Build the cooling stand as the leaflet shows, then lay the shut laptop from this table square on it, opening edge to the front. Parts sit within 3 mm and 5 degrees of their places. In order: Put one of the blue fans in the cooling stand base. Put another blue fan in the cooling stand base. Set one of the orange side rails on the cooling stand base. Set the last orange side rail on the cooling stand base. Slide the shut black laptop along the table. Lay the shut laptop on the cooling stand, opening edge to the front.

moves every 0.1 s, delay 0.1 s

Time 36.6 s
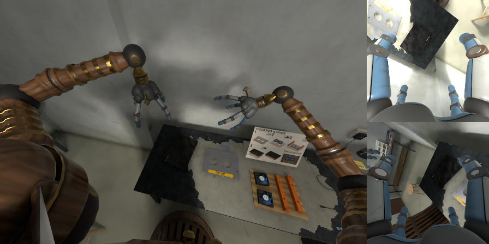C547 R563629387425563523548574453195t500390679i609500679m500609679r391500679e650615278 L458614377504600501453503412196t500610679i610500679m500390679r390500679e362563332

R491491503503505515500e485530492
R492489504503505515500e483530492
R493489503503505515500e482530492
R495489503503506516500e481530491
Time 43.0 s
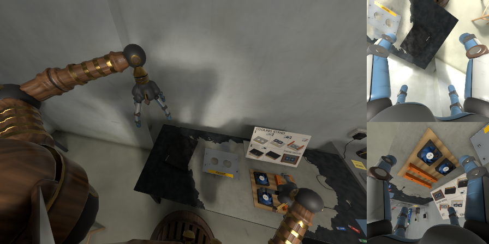C547 R646702294536590525523466591195t500390679i609500679m500610679r391500679e555677205 L458614378505600501453503412196t500610679i610500679m500390679r390500679e363563333

R498502495
R499501497500500502500
R500500497
R500500498
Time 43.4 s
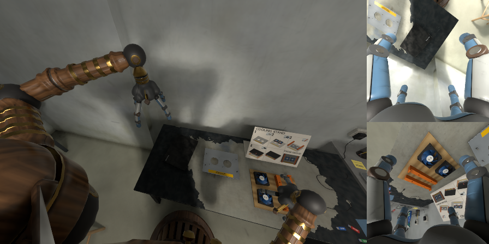C547 R645702293533591525524466591195t500390679i609500679m500610679r391500679e556676204 L458614378505600501453503412196t500610679i610500679m500390679r390500679e363563333

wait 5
R501500498
hold
R501500498
hold
hold
Rt500499498i511500494m500499499r489500494
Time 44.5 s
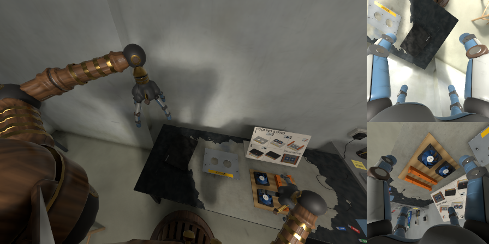C547 R645702292533591525524466591195t500390679i609500679m500610679r391500679e556676204 L458614378505600501453503412196t500610679i610500679m500390679r390500679e363563333

Rt500512504i513500494m500485505r487500494
Rt500513504i514500493m500484505r486500493
Rt500513504i514500493m500485504r486500493
Rt500507501i511500493r489500493
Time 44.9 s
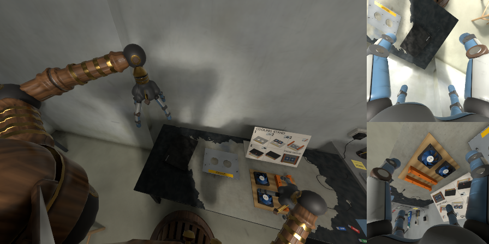C547 R645702292533591525524466591172t500403682i626500671m500594683r374500671e556676204 L458614378505600501453503412196t500610679i610500679m500390679r390500679e363563333

Rt500505500i509500493m500494500r491500493
Rt500504500i508500494m500495500r492500494
Rt500504500i508500494m500495500r492500494
Rt500505500m500495499
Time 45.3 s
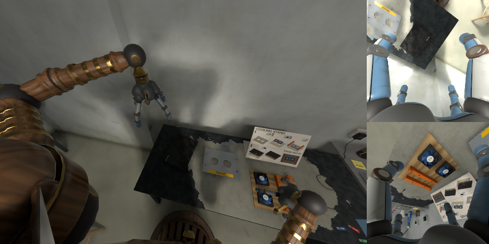C547 R645702292533591525524466591160t500409683i636500664m500588683r364500664e556676204 L458614378505600501453503412196t500610679i610500679m500390679r390500679e363563333

Rt500507500i503500497m500495499r497500497
Rt500507499m500495499
Rt500507499i501500499m500494499r499500499
Rt500508499m500494499 L501500499t500497500i497500500m500503500r503500500
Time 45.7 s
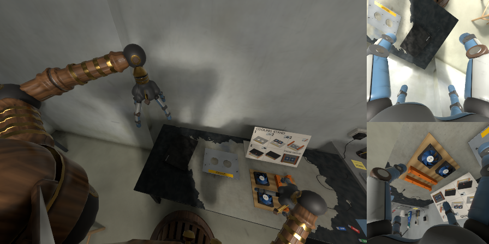C547 R645702292533591525524466591144t500417682i639500661m500581682r361500661e556676204 L458614378505600501453503412196t500610679i610500679m500390679r390500679e363563333

R501502499t500509498m500494499 L501505500t500492500i491500500m500509500r509500500
R501504499t500509498m500494499 L502513502t500488500i488500500m500512500r512500500
R501506500t500509498m500495499 L503523505500499499500t500490500i489500500m500511500r511500500
R501507500499500501500m500495499 L504532508499497499500t500493500i489500500m500511500r511500500
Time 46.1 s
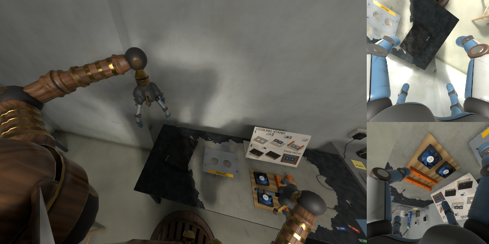C547 R645704293533591525524466591125t500429680i640500661m500574681r360500661e556676204 L459619379505600501453503412178t500599679i599500679m500401679r401500679e363565334

R500509501t500503499m500495498 L504542511498494498500t500495500i489500500m500511500r511500500e504526503
R501512502499499502500 L506550513498491496500t500495500i489500500m500511500r511500500e502531500
R501515501499499502500m500497499 L505555514498489495500t500493500i489500500m500511500r511500500e504537499
R501516501499500502500 L505556514497487495500t500492500i489500500m500511500r511500500e504541497
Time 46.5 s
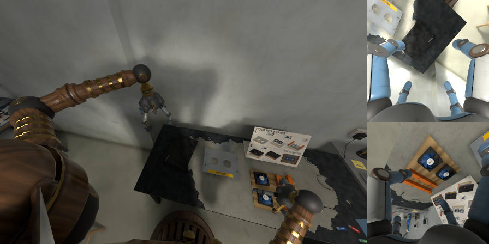C547 R645708293530592524524469592115t500433679i640500661m500568679r360500661e556676205 L461638385509600498462501407157t500591679i585500679m500415679r415500679e364576335

R501518502498500503500 L505556514496486495500t500492500i489500500m500511500r511500500e507542497
R502520503498500503500 L505557515495485495500t500491500i488500500m500512500r512500500e509541497
R502522503498500503500 L505557515495485495500t500491500i488500500m500512500r512500500e510539496
R502524503498500503500 L505557515495486495500t500491500i488500500m500512500r512500500e511537496
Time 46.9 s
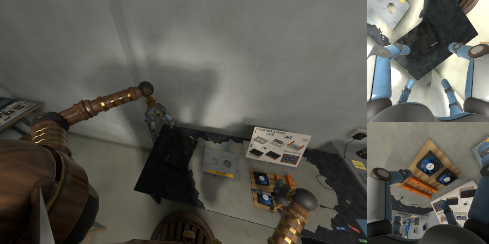C547 R646717295527594521526472593114t500433679i640500661m500567679r360500661e557677207 L463664391517598492483495402132t500580679i571500679m500429679r429500679e367594334

R502524503499500503500 L505556515495486495500t500491500i495500500m500505500r505500500e513536496
R501524503499500503500 L505556515495486495500t500491500i495500500m500505500r505500500e516536497
R501522502498500503500 L505556515495486495500t500489500i496500500m500504500r504500500e519535498
R502520502498500503500 L505557515494486496500t500498499i496500499m500504499r504500499e522534499
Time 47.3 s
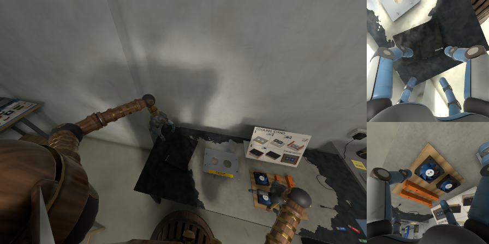C547 R646728296522596518527476593114t500433679i640500661m500567679r360500661e558678209 L466689398527596487503486401111t500568679i563500679m500437679r437500679e373609332

R502518502498500503500 L505557516494486496500t500490498i482500496m500518496r518500496e525532501
R501516502499500503500 L505557515494486496500t500496500i499500500m500501500r501500500e527529503
R501513502499500503500 L505555515495488497500t500492499i493500499m500507499r507500499
R501511501499500502500 L505551514496491498500t500500501i508500502m500492502r492500502
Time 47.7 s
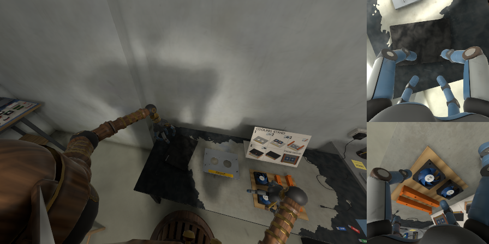C547 R646736297518597516528480594114t500433679i640500661m500567679r360500661e560678213 L468714405535592483521474406094t500560678i554500678m500446678r446500678e384623333

R501509500 L504544512498494499500
R501508500500500501500 L504535509499496500500e525511507
R501505500 L502523506e518506506
R500503499 L501514504e513504504
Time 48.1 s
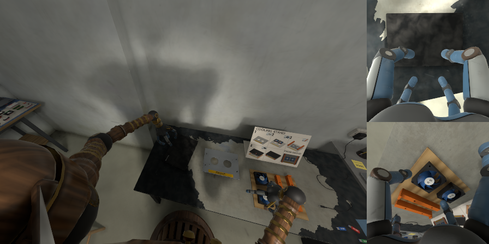C547 R646739298516598515528481594114t500433679i640500661m500567679r360500661e561678215 L470732409538590481528469409099t500560679i559500679m500441679r441500679e397631336

R500501499 L500506502e506501502
L500501500e503500501
Le501500500
hold
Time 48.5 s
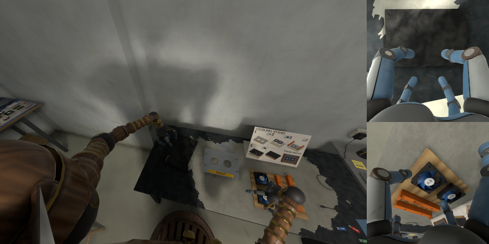C547 R647740298516598515528481594114t500433679i640500661m500567679r360500661e561679215 L470735411538591482528470409100t500560679i559500679m500441679r441500679e400632336

hold
Le506507496
R500500499 Le510515492
L501499499e512518490
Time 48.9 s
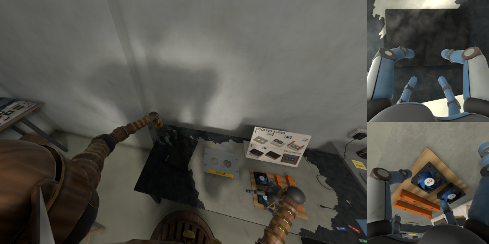C547 R647740298516598515528481594114t500433679i640500661m500567679r360500661e561679215 L470735411538591482528470409100t500560679i559500679m500441679r441500679e400633335

L501499499e513518490
Le513517490
Le514516491
Le517518490
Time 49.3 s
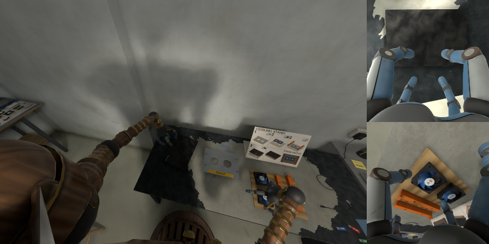C547 R646740298516598515528481594114t500433679i640500661m500567679r360500661e561678215 L470735411538591482528470409100t500560679i559500679m500441679r441500679e404641331

Le517516491
Le516512493
Le517512493
Le518511494
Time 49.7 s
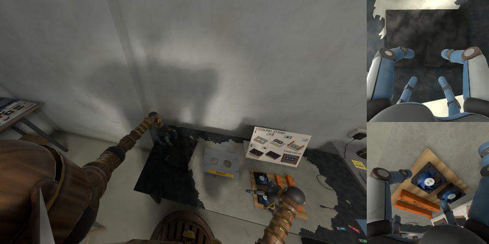C547 R646740298516598515528481594114t500433679i640500661m500567679r360500661e561678215 L470735411538591482528470409100t500560679i559500679m500441679r441500679e412649326

Le518510494
Le517509495
Le517509496
Le517507497
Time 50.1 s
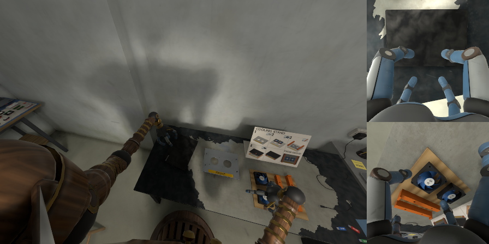C547 R646740298516598515528481594114t500433679i640500661m500567679r360500661e561678215 L470735411538591482528470409100t500560679i559500679m500441679r441500679e419654323

Le517506497
Le517505498
Le517505498
Le516504498
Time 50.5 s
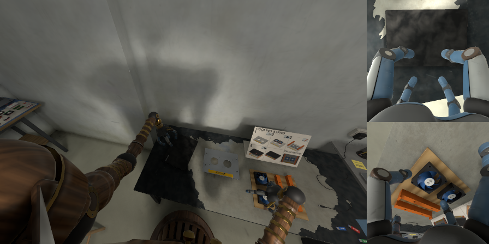C547 R646740298516598515528481594114t500433679i640500661m500567679r360500661e561678215 L470735411538591482528470409100t500560679i559500679m500441679r441500679e424657322

Le516503499
Le516503499
hold
L500500498500500500500
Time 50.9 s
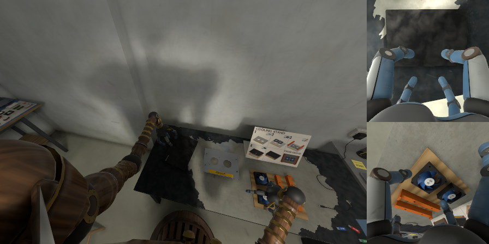C547 R646740298516598515528481594114t500433679i640500661m500567679r360500661e560678215 L470735411538591482528470409100t500560679i559500679m500441679r441500679e431659320

hold
hold
hold
R501505502496500501500
R503512506492500501500
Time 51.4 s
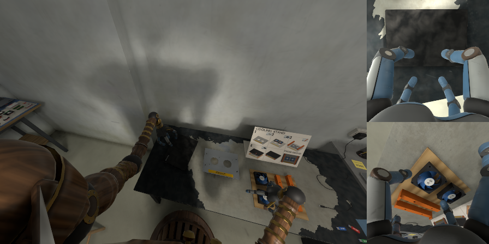C547 R646740298516598515528481594114t500433679i640500661m500567679r360500661e561678215 L470735411538591482528470409100t500560679i559500679m500441679r441500679e432659320

R504517509488500502500 L500499500
R504520509486501503500
R502521506491501502500
R501520502
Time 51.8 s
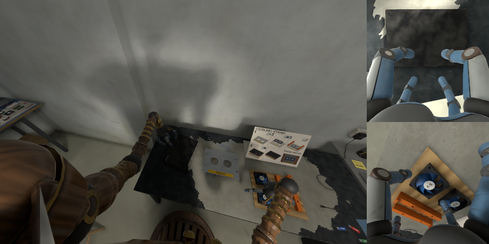C547 R648747301512599499529497596114t500433679i640500661m500567679r360500661e566679227 L470735411538591482528470409100t500560679i559500679m500441679r441500679e431659320

R500517499
R499513499500500500500
R499507499
R500502500
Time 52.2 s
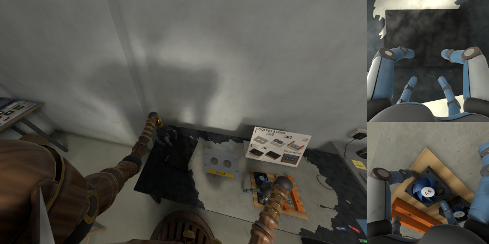C547 R648756302511599496529501596114t500433679i640500661m500567679r360500661e567679230 L470735411538591482528470409100t500560679i559500679m500441679r441500679e431659320

hold
Rm500501500
hold
Rm500502500
Rm500501500
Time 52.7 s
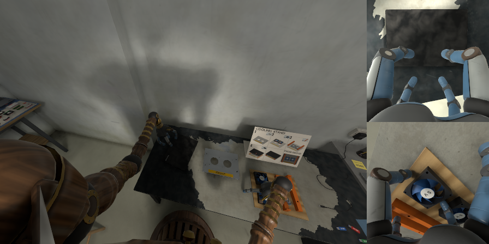C547 R648756302512599496529500596115t500433679i640500661m500568679r360500661e567679230 L470735411538591482528470409100t500560679i559500679m500441679r441500679e431659320

R499499499
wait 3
Rt500517500m500489500
hold
Rm500489500
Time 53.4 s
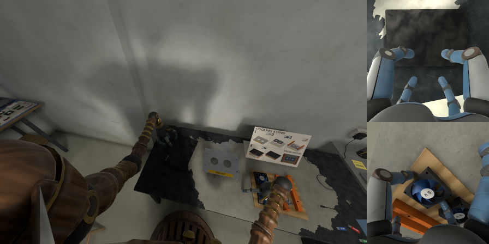C547 R648756302512599496529500596100t500442679i640500661m500563679r360500661e567679230 L470735411538591482528470409100t500560679i559500679m500441679r441500679e431659320

Rt500505500m500490500
Rm500490500
Rt500504500m500490500
Rt500506499m500488499
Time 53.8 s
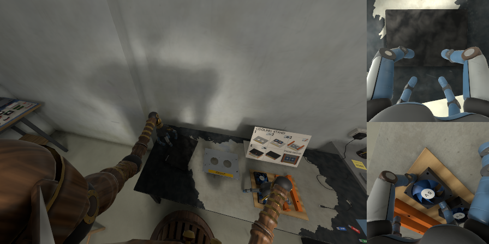C547 R648756302512599496529500596088t500448680i640500661m500556680r360500661e567679230 L470735411538591482528470409100t500560679i559500679m500441679r441500679e431659320

R500500499t500508498m500486498
Rt500510497m500485497
Rt500512496
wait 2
R500493499
R500484500
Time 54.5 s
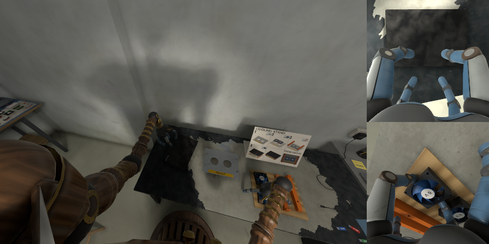C547 R648755302512599496529500596086t500449679i640500661m500555681r360500661e566679230 L470735411538591482528470409100t500560679i559500679m500441679r441500679e431659320

R499473501
R496465504
R487467515503500500500
R476475528507499499500
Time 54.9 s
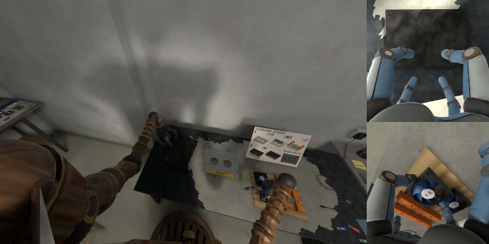C547 R646743303512599497530499596086t500449679i640500661m500556681r360500661e566679230 L470735411538591482528470409100t500560679i559500679m500441679r441500679e431659320

R468485538511498498500
R464492544514497498500
R462496546515497499500
R461499546514497499500
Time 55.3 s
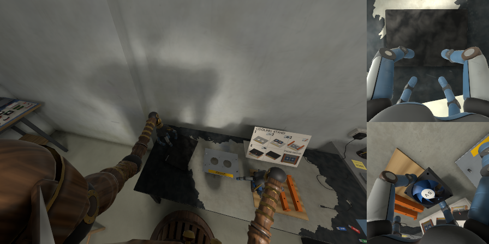C547 R633738321515598514526483595086t500449679i640500661m500556681r360500661e564679226 L470735411538591482528470409100t500560679i559500679m500441679r441500679e432659320

R461500547
R461501548500498500500
R462503550492498501500
R462505549487498501500
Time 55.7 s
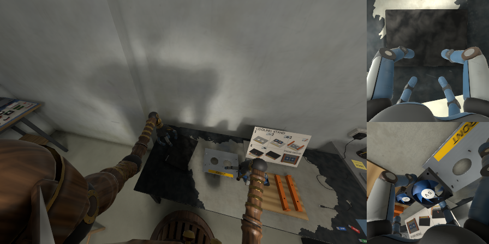C547 R616738343515597520523477594086t500449679i640500661m500556681r360500661e564679230 L470735411538591482528470409100t500560679i559500679m500441679r441500679e432659320

R463506548486499502500
R465507544486500502500
R472512534490500501500
R480518523495499501500
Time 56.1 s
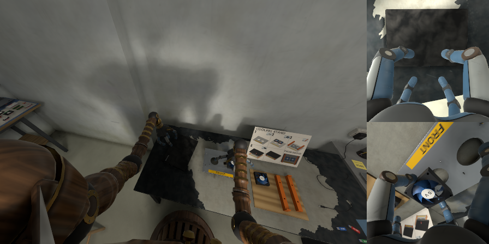C547 R600742362513599499523498597086t500449679i640500661m500556681r360500661e567675257 L470735410538591482528470409100t500560679i559500679m500441679r441500679e432659319

R490518511
R497514504
R500508499
hold
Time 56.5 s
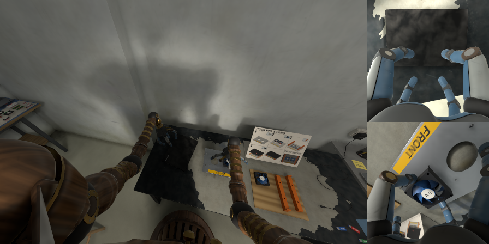C547 R597750366512599496522501597086t500449679i640500661m500556681r360500661e567673266 L470735410538591482528470409100t500560679i559500679m500441679r441500679e432659319

hold
hold
hold
R501501498502500500500
R500504498503500499500
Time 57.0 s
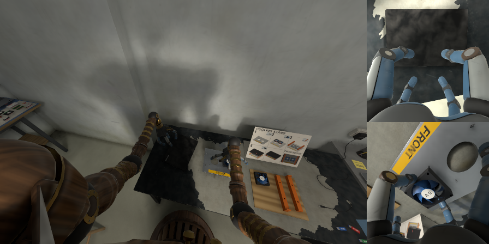C547 R597750366512599498522499597086t500449679i640500661m500556681r360500661e567673265 L470735410538591482528470409100t500560679i559500679m500441679r441500679e432659319

R500505498
R500504499
R501504499
R500504499
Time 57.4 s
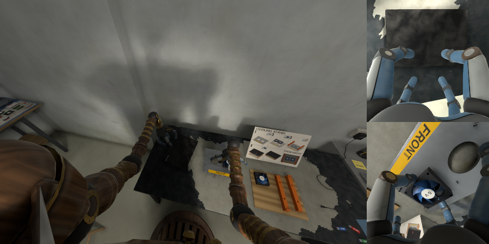C547 R597752366513599499522498597086t500449679i640500661m500556681r360500661e567673264 L470735410538591482528470409100t500560679i559500679m500441679r441500679e432659319

R500503499
R500503499
R500503499
R500503499
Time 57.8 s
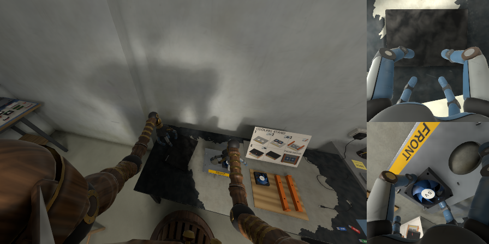C547 R597754366513599499522498597086t500449679i640500661m500556681r360500661e567673264 L470735410538591482528470409100t500560679i559500679m500441679r441500679e432659319

hold
hold
Rt500488500m500511500
R501500499t500482500m500512501
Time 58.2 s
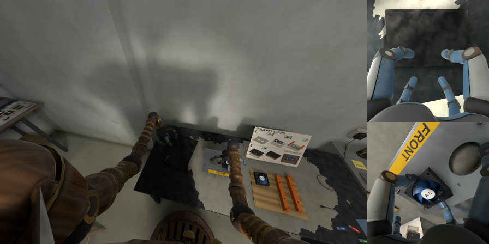C547 R597755366513599499522498597087t500449679i640500661m500556681r360500661e567673264 L470735410538591482528470409100t500560679i559500679m500441679r441500679e432659319

Rt500481500m500513501
Rt500486499m500509499
Rt500497500m500506498
Rt500502501m500502498
